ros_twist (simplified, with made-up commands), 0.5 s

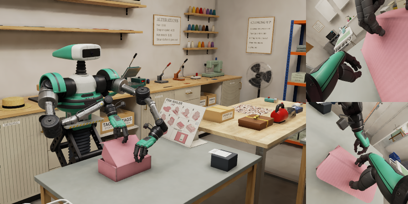R 420 -14 175, -5 0 -100, 100 -2 -5, 58, tips 15 10 124, 24 84 126, 6 83 125, -10 40 66, -22 39 59. L 576 -15 97, -2 -25 -97, 3 97 -25, 5, tips 15 -36 124, 23 -56 125, 6 -57 126, -10 -40 66, -22 -39 59. Base. Camera 1655 -1031 726, -68 70 -21, 72 70 1

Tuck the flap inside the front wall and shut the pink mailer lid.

right_twist: {linear: {x: 0.004, y: -0.005, z: -0.014}, angular: {x: 0.00, y: -0.21, z: -0.01}}
right_gripper: {position: 0.058}
right_thumb: {thumb_x: 0.000, thumb_y: 0.000, thumb_z: 0.000}
right_index: {index_x: 0.000, index_y: 0.000, index_z: 0.000}
right_middle: {middle_x: 0.000, middle_y: 0.000, middle_z: 0.000}
right_ring: {ring_x: 0.000, ring_y: 0.000, ring_z: 0.000}
right_little: {little_x: 0.000, little_y: 0.000, little_z: 0.000}
left_twist: {linear: {x: -0.027, y: -0.006, z: -0.064}, angular: {x: 0.00, y: 0.00, z: 0.00}}
left_gripper: {position: 0.005}
left_thumb: {thumb_x: 0.000, thumb_y: 0.000, thumb_z: 0.000}
left_index: {index_x: 0.000, index_y: 0.000, index_z: 0.000}
left_middle: {middle_x: 0.000, middle_y: 0.000, middle_z: 0.000}
left_ring: {ring_x: 0.000, ring_y: 0.000, ring_z: 0.000}
left_little: {little_x: 0.000, little_y: 0.000, little_z: 0.000}
cmd_vel: {linear: {x: 0.000, y: 0.000}, angular: {z: 0.000}}
